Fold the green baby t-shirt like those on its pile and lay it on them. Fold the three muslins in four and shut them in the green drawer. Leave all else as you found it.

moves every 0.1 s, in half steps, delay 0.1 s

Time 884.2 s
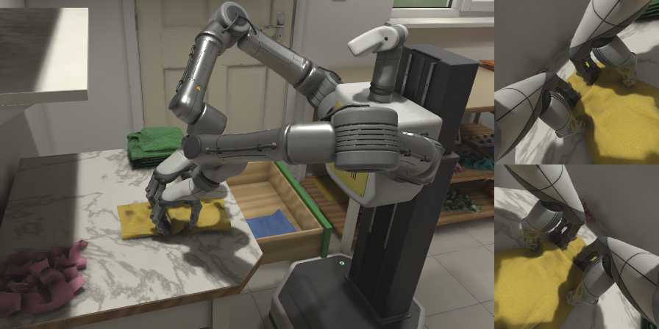C529 R464661482499600500416499445057t512513634i525586635m507585635r488585632e495564569 L470661460499600500600501499039t515474633i524420635m506419635r489424631e556574407

Rt501520497i499489499m500495499r500498500 Li500496500r500493500
Rt500511499i500492499m500495500r500496500 Lt499508500i500496500m500497500
R502506504t499501501m500496501r500494500 Lt499507500i500496500m500497500
Rt498497501i500497500m500497501r500494500 Lt499507500
Rt499496501m500497501r500495500 Lt500501500i500501500m500501500r500502500
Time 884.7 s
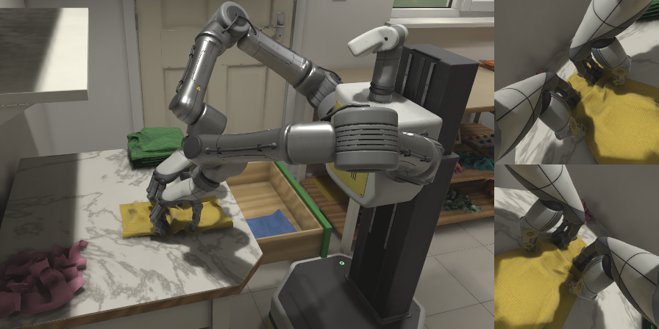C529 R464661482499600499417498445029t516533632i524577635m507579634r488578632e494564569 L471661460499600500600501499049t513482634i525416635m506416635r488415631e556574407

Rt498495501i500500501m500499501r500499500 L502506501t500496500m500501500r500505500
Rt498491501i500503500m500502500r500505500 Lt501489500i500506500m500502500r500505500
Rt498489501i500505500m500504500r500508500 Lt501482498i499509499m500504500
Rt498490501i500505500m500505500 Lt501482497i499509498m500505499r500502500
Rt498490501i500504501m500504501 Lt500489498i499507499m500505500r500504500
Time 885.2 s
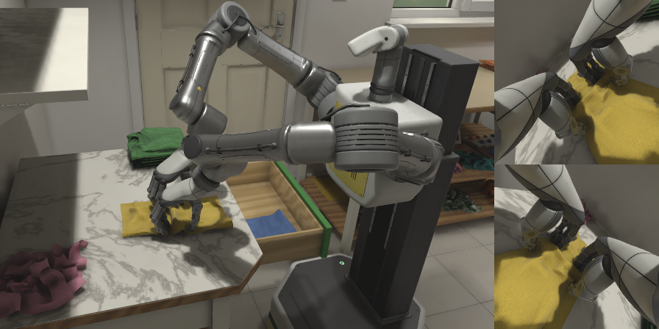C529 R464661482499600499417499445035t515527633i525579635m507579635r488579632e494564570 L471661460499600500600501499040t514475633i525420635m506418635r488420631e556574407

Rt498490501i500503501m500503501 L504506501t499499500i500504500r500505500
Rt498491501 L504506501t498504502i500502501r500505500
R502506504t499493501m500502501 Lt498505502m500501501r500504500
Ri500502500 Lt499504501m500501500r500503500
Rt500499500i500499500m500499500r500498500 Lm500501500r500502500
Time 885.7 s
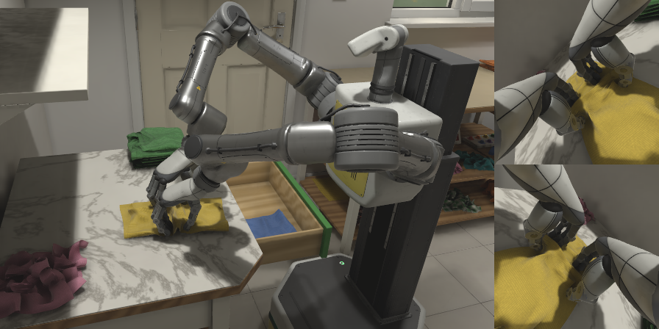C529 R464661482499600500417499445048t513518634i525582636m507582635r488582632e494564570 L471661460498600500600502499028t516468633i524425635m506423635r489427631e556574407

Rt500504500i500497500r500496500 Lt499505501i500499500r500499500
Rt501512498i500493499m500497499r500495500 Lt499508501i500497500m500498500r500495500
Rt502520497i499489498m500495499 Lt498509501i501496500r500492500
Rt502520496i499489498m500494499r500497500 Lt498510501i501496501m500497501
R502504501t500511498m500495500r500496500 Lt498510501i500496501
Rt499502500r500495500 Lt499505501i500500501m500500501r500501500
